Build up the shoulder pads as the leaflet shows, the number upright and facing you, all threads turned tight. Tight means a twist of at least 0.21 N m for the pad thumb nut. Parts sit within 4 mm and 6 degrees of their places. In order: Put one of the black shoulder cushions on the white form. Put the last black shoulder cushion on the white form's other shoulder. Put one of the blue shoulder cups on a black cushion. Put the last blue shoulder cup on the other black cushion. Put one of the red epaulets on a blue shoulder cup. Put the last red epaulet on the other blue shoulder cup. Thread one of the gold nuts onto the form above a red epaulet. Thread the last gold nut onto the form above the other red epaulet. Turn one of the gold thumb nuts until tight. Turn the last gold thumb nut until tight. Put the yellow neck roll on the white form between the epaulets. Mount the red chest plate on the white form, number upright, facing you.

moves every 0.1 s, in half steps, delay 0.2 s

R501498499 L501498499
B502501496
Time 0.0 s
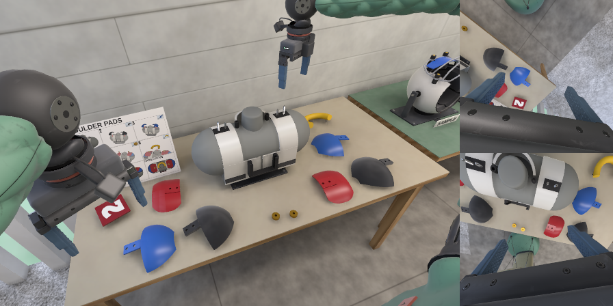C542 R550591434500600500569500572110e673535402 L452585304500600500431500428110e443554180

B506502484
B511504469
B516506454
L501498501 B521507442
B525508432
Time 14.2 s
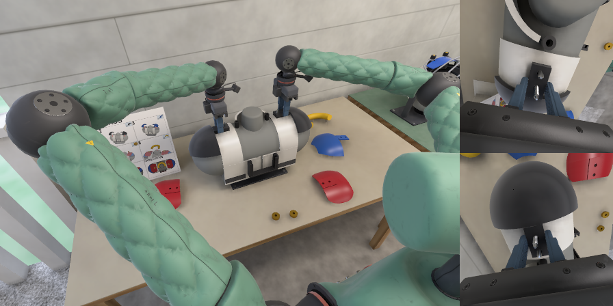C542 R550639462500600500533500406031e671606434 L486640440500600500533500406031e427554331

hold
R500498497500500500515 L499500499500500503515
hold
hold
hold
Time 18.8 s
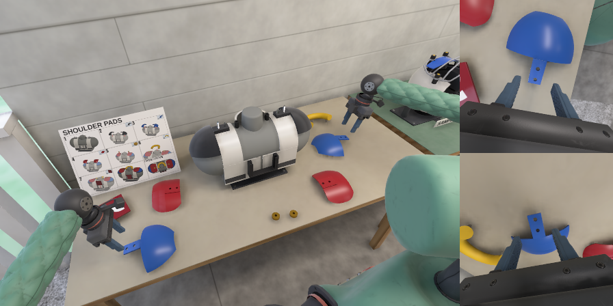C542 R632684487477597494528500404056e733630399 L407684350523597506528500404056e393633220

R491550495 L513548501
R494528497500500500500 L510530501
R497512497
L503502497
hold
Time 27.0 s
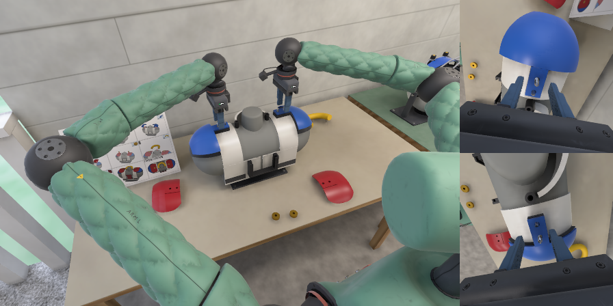C542 R550631459501600500466500594046e670601434 L485632439499600500466500594046e414581336

R574524415500504497522 L402526455500506503522e456538445
R574552424498504496500 L407542459499506504500e460540449
R571570433498504496500 L411556461499506504500e463542452
R567578440 L420562463499506504500e469540457
R565582443500502497500 L425570463499506504500e470544459
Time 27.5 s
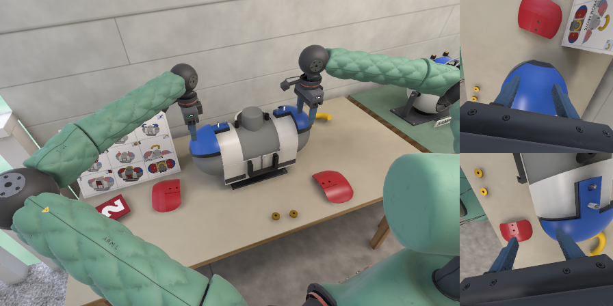C542 R568634439503600502469499595068e688601428 L460638428497600500470499596068e403586318

R563588444500504497500 L432576464500506503500e473546461
R560590447500504497500 L437582465499506501500e476546467
R558594450500504497500 L439586468497506503500e481546474
R552594456501504496500 L445588471499506504500e484542476
R550596459 L452590472e487542482
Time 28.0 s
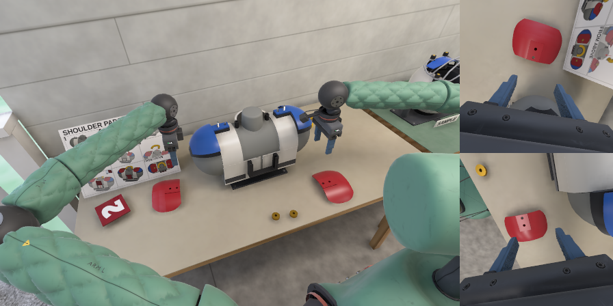C542 R585660424505600502473499596068e708614419 L439660418494600499476500597068e393599302

R540582466500502497500 L462576479500502503500e490536488
R528562476 L478558485e494528497
R514536488 L490530493e500514508
R507516496 L497512497
hold
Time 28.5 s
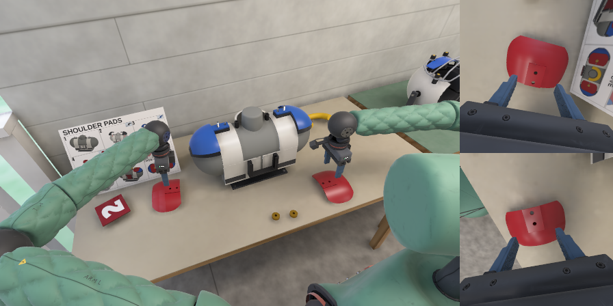C542 R594678417507600502474500597068e715622414 L431678413492600498478500598068e390606297

hold
hold
R501514499 L503514497500502500500
R503534497499500501500 L503536497
R506554497 L501556499500502497500
R506560500 L499560499500502497500
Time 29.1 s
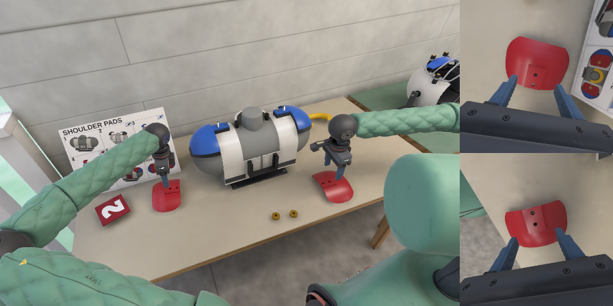C542 R594680417507600502474500597068e716623414 L431680413492600498479500598068e390607297

R504548498 L499548499500502500500e502514516
R503530497 L500530497
R503512497 L501510499
hold
R501498499
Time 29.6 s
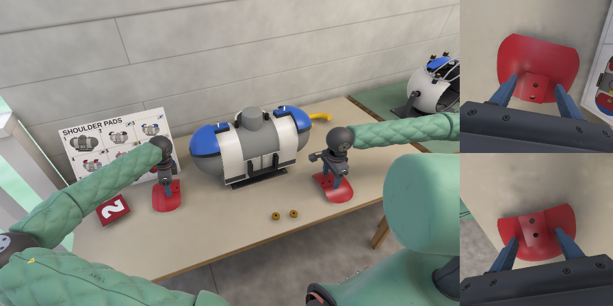C542 R595694416507600502474500597068e717630413 L430694413493600498480500598068e390611298

hold
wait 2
R501498499500500500466 L501498499500500500466
hold
hold
L501496499
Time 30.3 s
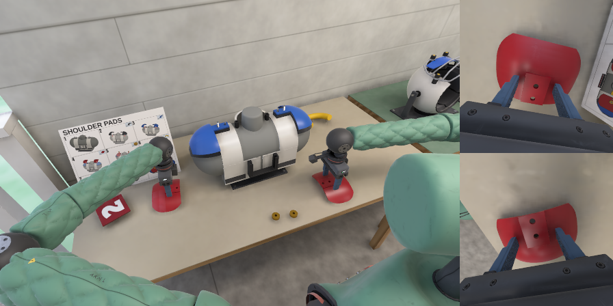C542 R595694416507600502474500597066e717630413 L430694413493600498480500598052e390611299

hold
hold
R500486500500500500490 L501486499
R500466500e497484503 L501470499e503502511
R502434504e499470501 L506444503e505484510
R503400511e500460500 L513414509e508472515
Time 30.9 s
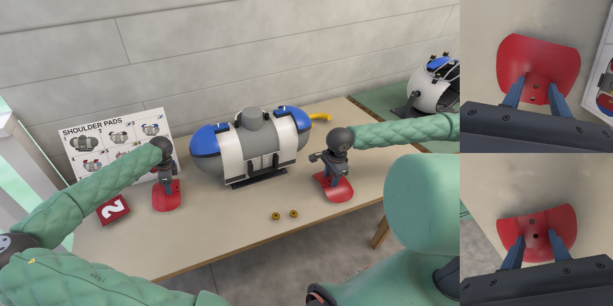C542 R595692417507600501474500597043e717630413 L430693413493600498480500598043e390611298

R501378520499500501500e496454502 L522392518501498499500e511464521
R497374524499498501500e490454505 L528390520501496499500e514462529
R492376529500496503500e485456508 L529390522501494499500e517460532
R487374532500496503500e478456512 L530388523500494497500e518456533
R483378536e471456517 L533390523500494497500e520458538
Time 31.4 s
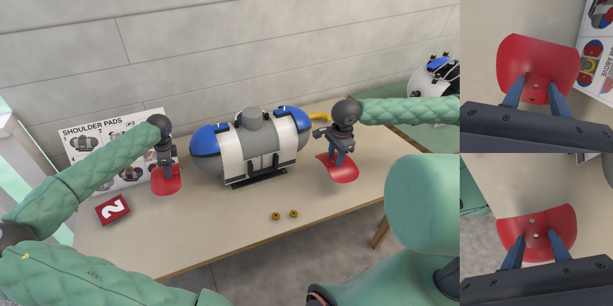C542 R594665421506600501473501596043e717619413 L435669417494600499479500598043e391604300

R475378542500498503500e460454523 L539388526500494497500e523458540
R466386545500496503500e450458527 L546396524501494499500e526460546
R456392552500496503500e440460532 L555400526501494499500e529458549
R444406560500498503500e426462538 L566410526500494497500e533458555
R430422569500498503500e414466543 L579420530500496497500e537460562
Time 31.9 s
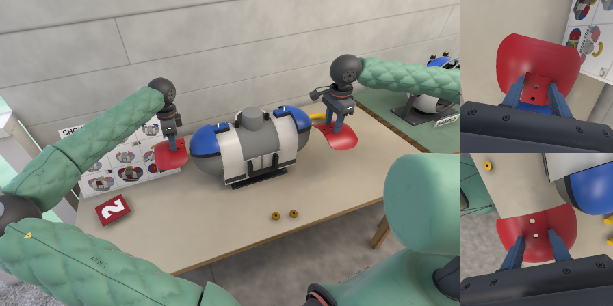C542 R586631434503600500470501595043e707604418 L446639424496600499473500596043e398590309

R419446575500498503500e405476546 L592440531503496497500e542466569
R409474577500496503500e400488546 L602462532503494497500e545472572
R404498577500496503500e394498546 L609478533500494497500e548480578
R405520575e398510542 L606490533500496497500e549486579
R420532562e413518534 L590500530e543494571
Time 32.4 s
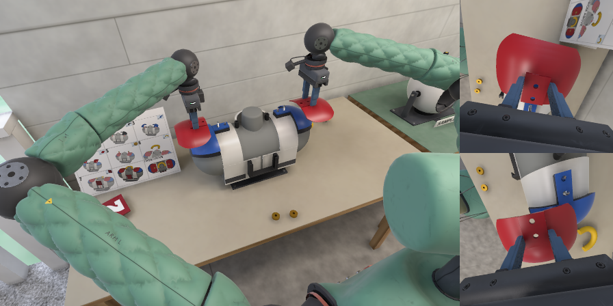C542 R565620453501600499467501595043e683597428 L470626433499600500468500595043e408580324

R446536540e443520523 L560506521501498499500e531500551
R472526521501500501500 L536504509
R489512506
R499500499501500501500
hold
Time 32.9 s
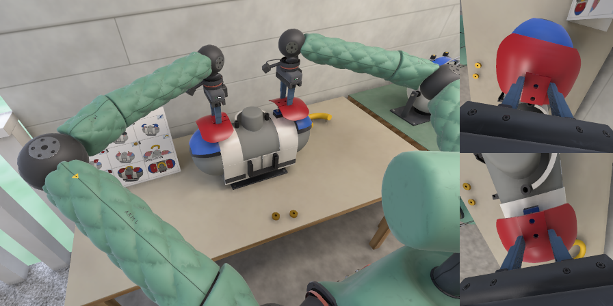C542 R552627464500600499467501594043e671599433 L485627439500600500467500594043e414578334

hold
L500498500
hold
L501498499
hold
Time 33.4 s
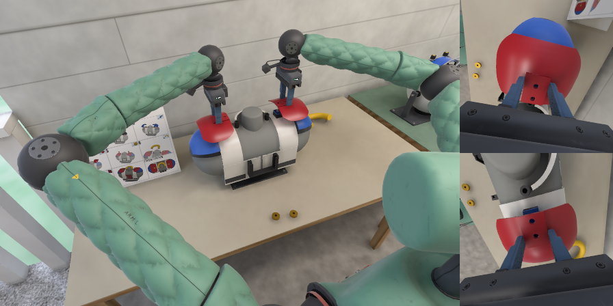C542 R551627464500600499467500594043e671599433 L485627439500600500467500594043e414578334

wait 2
R501504496 L500506500
R500514494501498501500 L500516500
R500522494 L499522499
R500524497500498503500 L500524497501500499500
R501520499 L500520497
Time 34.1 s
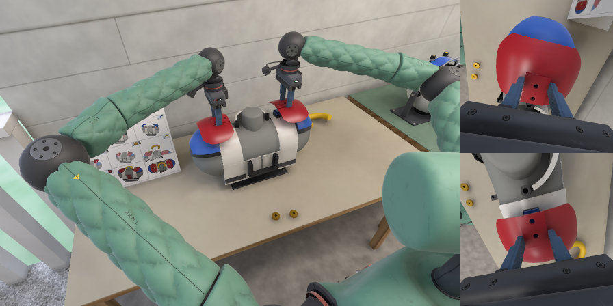C542 R551630463499600500466500594043e672600433 L485630439500600500467500594043e414579334

R501514499499500501500 L500516497501500499500
R503510497 L500512497
R501510499 L501510499
R497506497 L506504500e508506515
R493504496 L510502501e512500517
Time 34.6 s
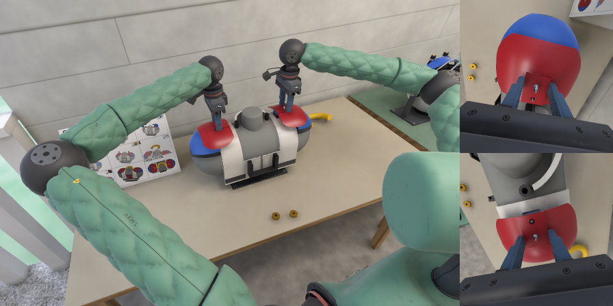C542 R551635463498600499466500594043e673604433 L484635439501600501467500594043e412582334

R493498496501500499500 L510502501499500501500
R496498496501500499500 L507500501500500503500
R501498499501500496500 L501500499499500504500
R508496500503500494500e487490502 L494500497499500507500
R510496501503500494500e490494502 L493500496
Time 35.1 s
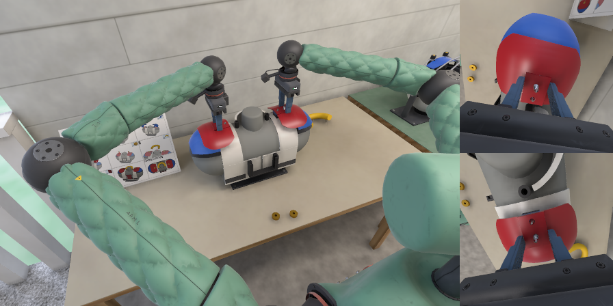C542 R551635463501600500466500594043e671603434 L485635439499600500467500594043e414581335

R507498498501500499500e492504503
R504498498499500501500 L498500496500500497500
R503498497499500504500 L500500497501500496500
L501500499501500496500
hold
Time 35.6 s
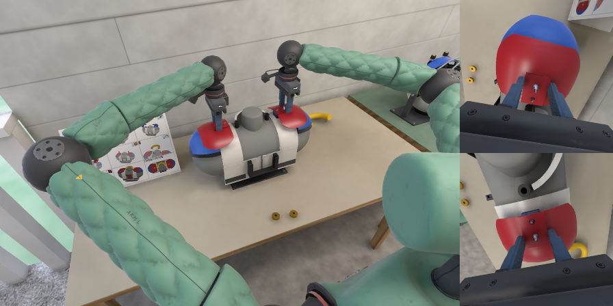C542 R551635463501600500466500594043e672602434 L484635439498600500467500594043e414580335

hold
L500500497500500500514
hold
hold
R501498499500500500500
L503488497
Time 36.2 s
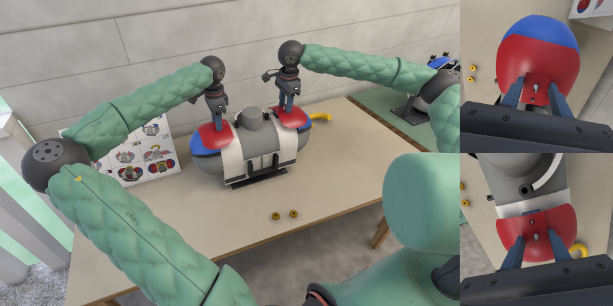C542 R551635463500600500466500594043e672603433 L484636439499600500467500594057e413581334

L504472496
L518460475500498500500
L539458443500492500500e500482489
L557476419500486500500e497480480
L564500412500480500500e495488485
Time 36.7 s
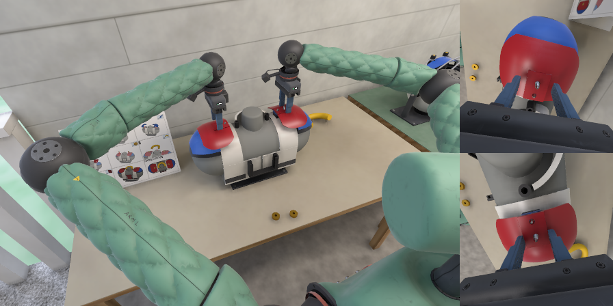C542 R551635463500600500466500594043e672603433 L486631437499600500466500594057e413580334

L565528410500478500495e494502492
L566546414500476500500e496504499
L562562421499476499500e499512507
L564570426499474499500e503512514
L560574433499476499500e505516521
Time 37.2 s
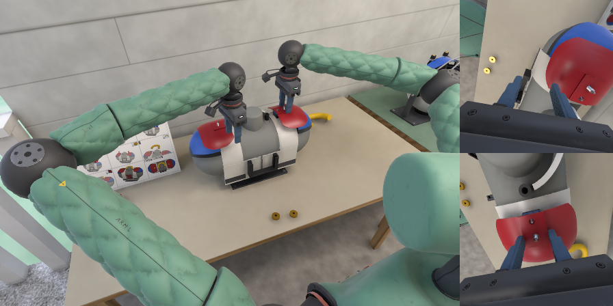C542 R551635463500600500466500594043e672603433 L501634416499600501451499587052e412576328

L560578433500476500500e509516528
L559582437500474500500e510520534
L557582441500474500500e516524542
L556584446499476499500e521524547
L555586447499476499500e521526550
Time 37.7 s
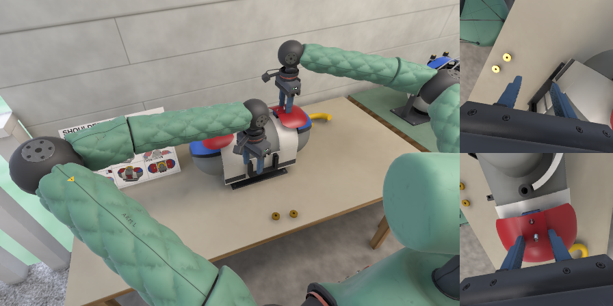C542 R551635463500600500466500594043e672603434 L519657397499600500430499571052e414578334

L555588447500478500500e529530557
L552588450500482500500e530538561
L541574462500488500500e524540553
L529556475e515534539
L512532487e508524521
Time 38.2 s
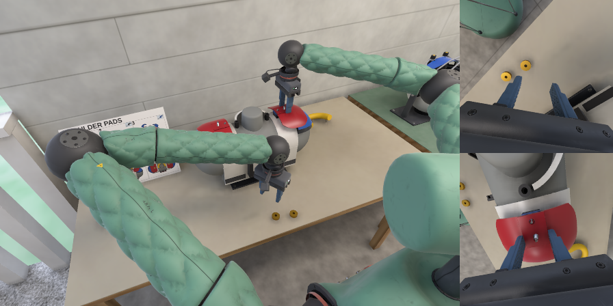C542 R551635463500600500466500594043e672603434 L533680384499600500418500557052e422585348

L504512493e500514508
hold
hold
hold
L501498499
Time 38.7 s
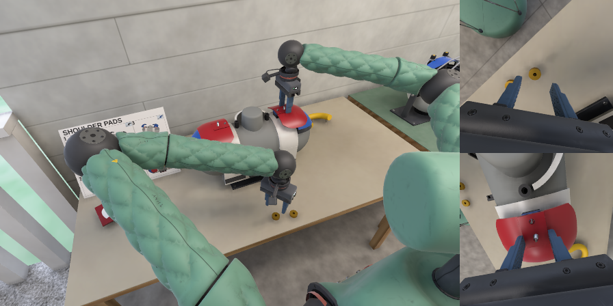C542 R551635463500600500466500594043e672603434 L535686382499600500417500556052e423587351

L501500499
L504516498
L504534498501500499500
L504552498
L504560498
L504548498e506534520
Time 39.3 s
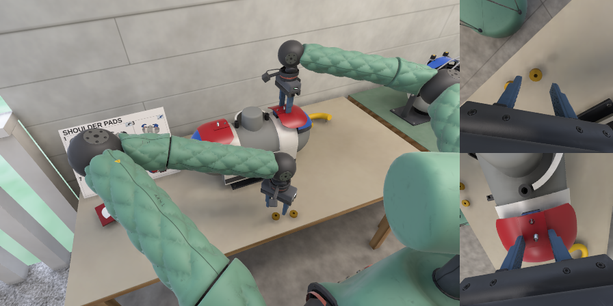C542 R551635463500600500466500594043e672603434 L536690382500600500417500556052e423589352

L501532499e505522513
L499512499
hold
L500498497
hold
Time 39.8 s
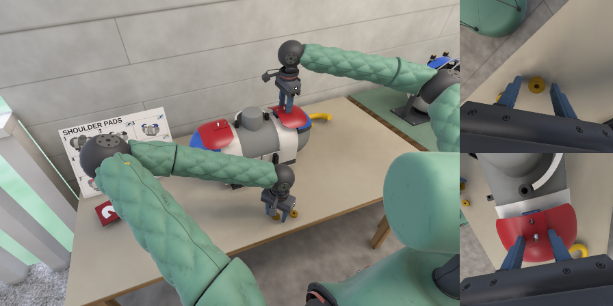C542 R551635463500600500466500594043e672603434 L536701382500600500417500556052e425596356

hold
hold
hold
L500496497
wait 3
R501498499500500500515 L501498499500500500466
hold
hold
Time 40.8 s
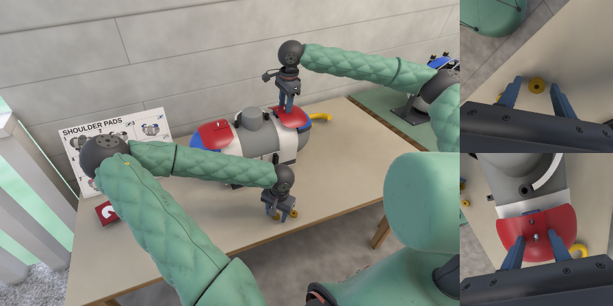C542 R551635463500600500466500594043e672603434 L536701382500600500417500556052e425596356

hold
hold
hold
R500490497 L499488499500500500490
R500478497 L497468500
R501466482 L489440506500490500500
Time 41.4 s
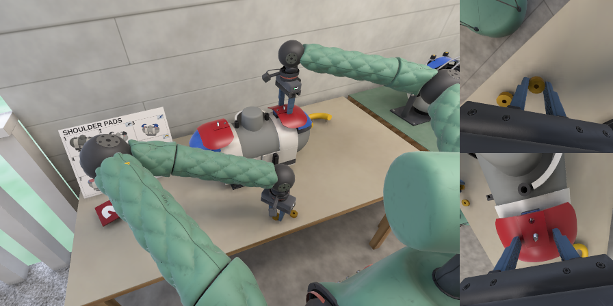C542 R552635463500600500466500594058e672603433 L537701382500600500417500556028e425596356

R501458452500498500500 L475414521500474500500e474458457
R503464426500492500500 L466404528500456500500e474450449
R505484409500486500500 L461404530500436500500e476454447
R508508404500482500494 L461410530500424500500e480456451
R507528405500480500500 L463414531500422500500
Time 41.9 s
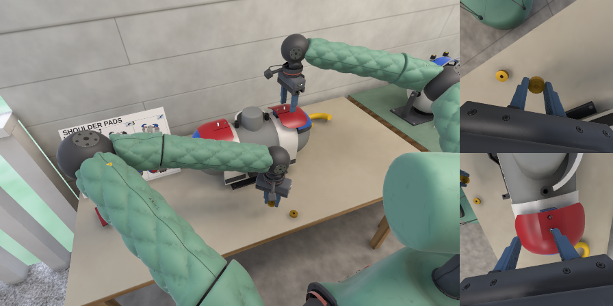C542 R553628450500600500461500592058e675600432 L530680387500600500404500529028e419584345

R507540411500480500500e510522501 L462416535501422501500
R504550416499480499500e506524503 L462420535501424501500
R503558418499478499500e503532506 L459420541500422500500
R503562421500478500500e500534506 L459424541500422500500
R502562425500480500500 L456428544500422500500
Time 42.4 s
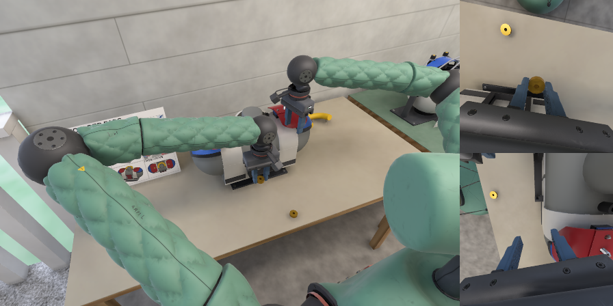C542 R554638429500600500446500584052e678602432 L521661395500600500406500465028e416574334

R500566426497480500500 L455428548500422503500e505466480
R499566428497480500500 L455432551500422500500e511466485
R500568429500480500500 L454434555501422501500e514466491
R499570431500480500500 L451440558501422501500e515472495
R496570431500480500500 L451444561501422501500e520474502
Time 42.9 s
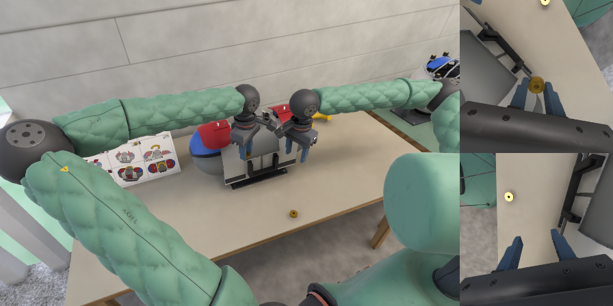C542 R555655410500600500432500573052e678610433 L509643408501600500452500412028e417564326

R495570429500480500500 L448448564500422500500e522476509
R496570431500480500500 L448452567500422500500e525476515
R496568436499482501500 L449460570501428501500
R497566439499488501500 L446466575501436501500
R497556451500494500500 L451474570501452501500
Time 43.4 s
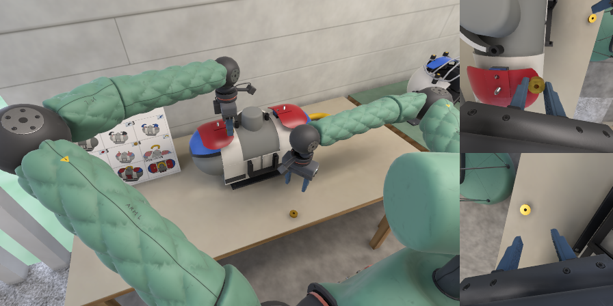C542 R554674392500600500419500559052e672619436 L495630425501600499521499402028e421556324

R497540468 L462490552501476501500e518506533
R499522483 L477498530
R501506493 L492500512
L500496500
hold
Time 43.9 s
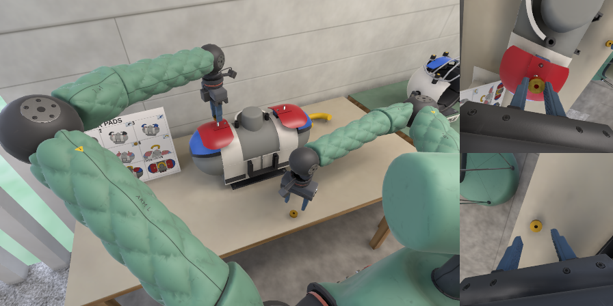C542 R553686383500600500417500556052e666628437 L485627439500600500548500412028e425554329

hold
hold
R500498500
R500498500 L503498500
hold
hold
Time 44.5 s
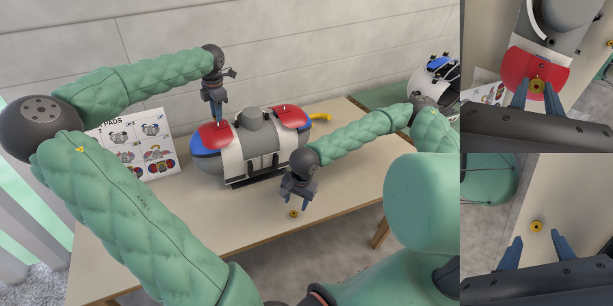C542 R553686384500600500417500556052e666628437 L485626439500600500548500412028e425554328

hold
R501516499 L501504496
R503538500500498500500 L500512494499500501500
R503556500 L498516496
R503562500e503536497 L501516499
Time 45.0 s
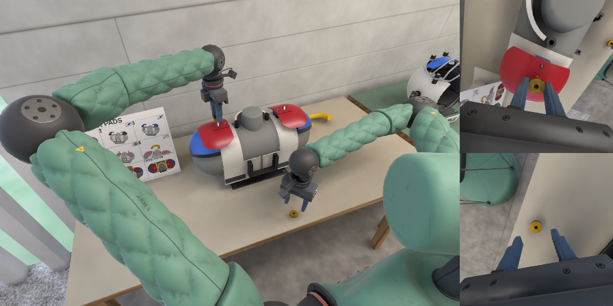C542 R553690384500600500417500555052e666631437 L485628439500600500548500412028e425555329

R501548499 L501514499
R501530496 L503510497
R501514496
L501500499
hold
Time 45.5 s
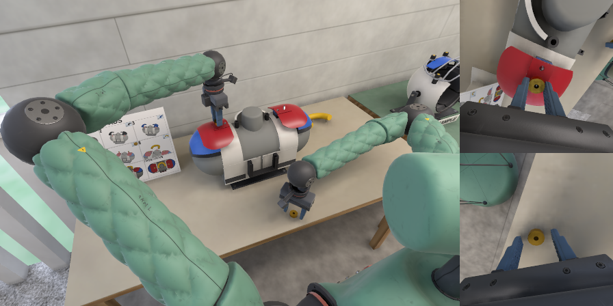C542 R553701384500600500417500555052e666637437 L485631439499600499548500412027e425556330

hold
R500498500500500500466
hold
hold
hold
hold
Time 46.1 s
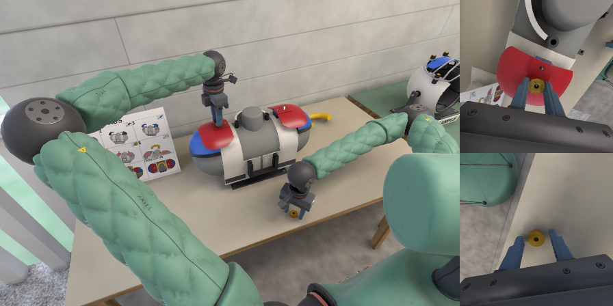C542 R553701384500600500417500555036e666637437 L485631439499600499548500412027e425556330

hold
R501492499500500500490 L501500499501516499500
R501482499 L501500499501548499500e493524516
R500464506 L501500499499580499500
R501446517500498500500 L501500499499602499500e484542520
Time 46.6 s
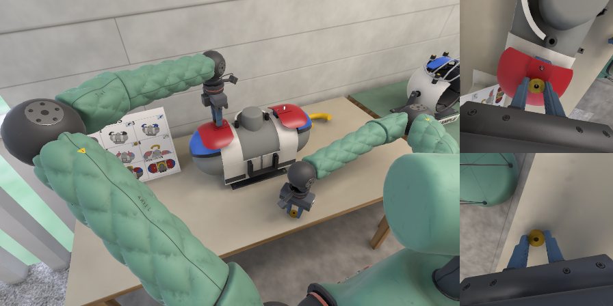C542 R553700384500600500417500555028e666636437 L485631439500600500534500406027e424558330

R501432534500490500500 L501500499500612497500
R503426544500480500500 L501500499499616499500e484546520
R502426548500470500500 L501500499499614499500
R500426550500462500500 L503500497499612499500e489542520
R497422550501458501500 L503500497499616499500
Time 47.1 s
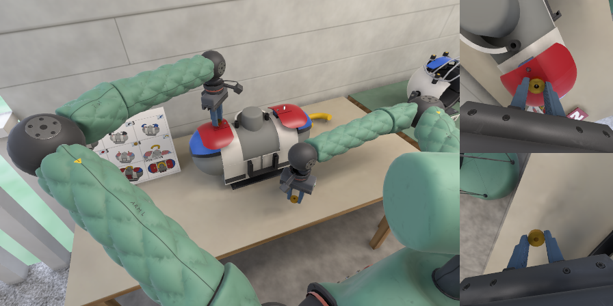C542 R554686392500600500412500547028e670628436 L485632439499600500450500413027e420565332

R499420548501456501500 L503500497499616499500e492540520
R497422547500456500500 L503500497499616499500
R497424550500458500500 L503500497499614499500e495538520
R497426550500458500500 L503500497499614499500
R497426550503458500500 L503500497499614499500e496534519
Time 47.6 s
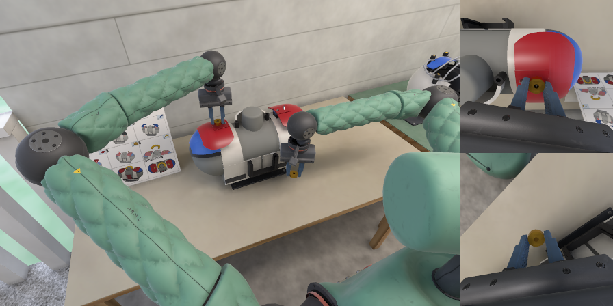C542 R553664406500600499400500506028e675616435 L485632439500600500400500510027e415575334

R498428552503458500500 L501500496499614499500
R498430555500458500500e497478497 L501500496499614499500e498534520
R496432560500456500500 L501500496499614499500
R496434562500456500500 L501500496499614499500e499532518
R498440564500458500500 L501500496499614499500
